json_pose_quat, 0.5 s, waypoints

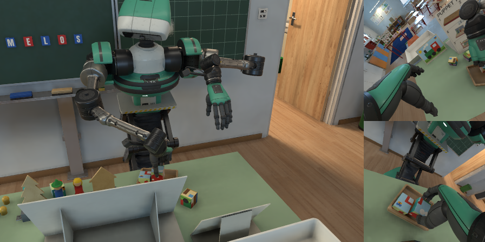R 492 -53 75, -1 2 -100, -93 36 2, 41, tips 15 19 124, 24 75 125, 6 75 125, -10 42 56, -22 42 51. L 471 174 249, 0 0 -100, -100 0 0, 96, tips 15 12 123, 21 -106 124, 4 -106 125, -13 -107 122, -28 -104 102. Camera 1440 -246 772, -85 26 -45, 28 96 1
{"right": {"position": [0.492, -0.053, 0.075], "rotation": [0.002, -0.566, 0.824, 0.012], "gripper": 0.041, "thumb": [0.015, 0.019, 0.124], "index": [0.024, 0.075, 0.125], "middle": [0.006, 0.075, 0.125], "ring": [-0.010, 0.042, 0.056], "little": [-0.022, 0.042, 0.051]}, "left": {"position": [0.471, 0.174, 0.249], "rotation": [0.000, 0.707, -0.707, 0.000], "gripper": 0.096, "thumb": [0.015, 0.012, 0.123], "index": [0.021, -0.106, 0.124], "middle": [0.004, -0.106, 0.125], "ring": [-0.013, -0.107, 0.122], "little": [-0.028, -0.104, 0.102]}}

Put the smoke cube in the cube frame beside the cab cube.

{"right": {"position": [0.495, -0.057, 0.053], "rotation": [-0.002, -0.570, 0.822, 0.009], "gripper": 0.026, "thumb": [0.016, 0.031, 0.122], "index": [0.023, 0.068, 0.125], "middle": [0.006, 0.070, 0.124], "little": [-0.021, 0.041, 0.051]}, "left": {"position": [0.470, 0.174, 0.249]}}
